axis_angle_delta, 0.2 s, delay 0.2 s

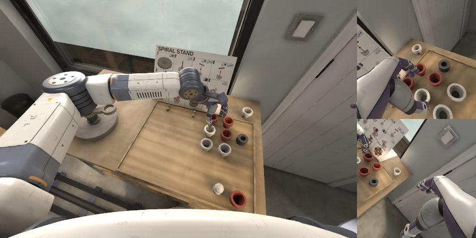R 304 -450 349, 0 0 -100, 100 0 0, 96, tips 15 -12 123, 21 106 124, 4 106 125, -13 107 122, -28 104 102. L 469 -156 157, -22 -19 -96, -67 74 1, 68, tips 15 -5 124, 23 -88 126, 6 -88 125, -10 -40 66, -21 -39 60. Base. Head 0 52. Camera 125 0 593, 62 0 -79, 0 -100 0

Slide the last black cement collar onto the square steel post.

right position: 0.0 0.0 0.0
left position: -1.6 -9.9 -5.0; rotation: 0.49 -0.87 -0.05 1.4; gripper: 6.8; thumb: 0.0 0.0 0.0; index: 0.0 0.0 0.0; middle: 0.0 0.0 0.0; ring: 0.0 0.0 0.0; little: 0.0 0.0 0.0
base: 0.0 0.0 0.0
